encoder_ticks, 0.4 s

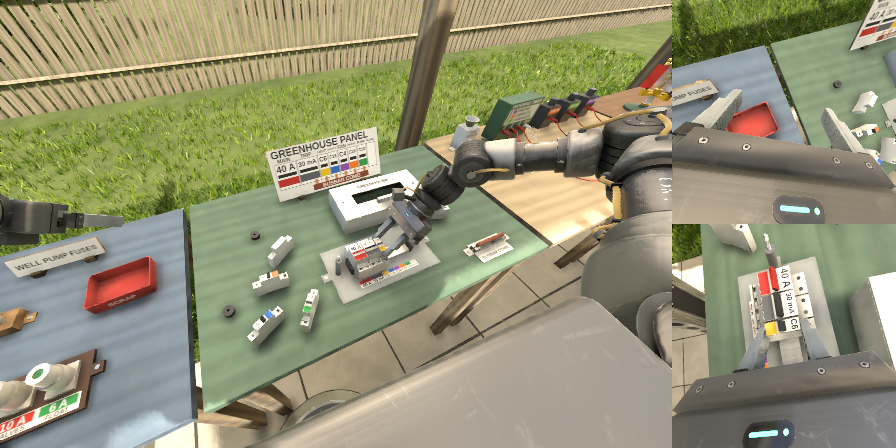R joints 96 62 -121 110 -36 24 -134, 443 -277 927, -4 66 -75, 100 7 1, 44. L joints 85 59 -64 113 -75 -11 -67, 587 316 1106, 57 -31 -76, -47 -88 0, 110. Torso joints 761. Base. Head -20 49. Camera 119 -25 1454, 62 -23 -75, -35 -94 0
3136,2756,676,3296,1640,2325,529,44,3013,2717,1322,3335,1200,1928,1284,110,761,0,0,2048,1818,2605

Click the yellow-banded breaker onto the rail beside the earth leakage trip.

3138,2760,681,3307,1635,2318,533,56,3015,2717,1322,3334,1198,1930,1284,110,760,0,0,2048,1818,2605
